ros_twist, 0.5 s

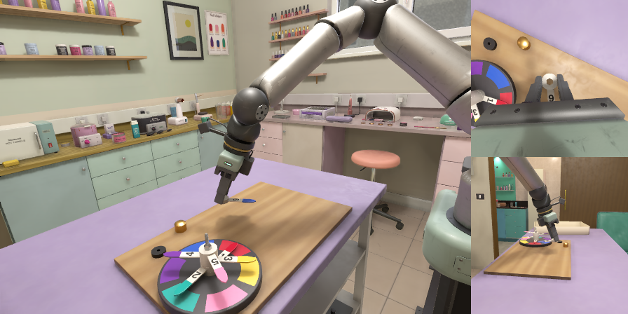R 290 -490 81, 17 -32 -93, -87 -49 0, 28. Camera 673 -68 351, -69 -66 -30, -68 73 -6

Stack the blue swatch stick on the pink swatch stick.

twist: {linear: {x: 0.078, y: 0.062, z: 0.036}, angular: {x: 0.00, y: 0.00, z: 1.32}}
gripper: {position: 0.019}
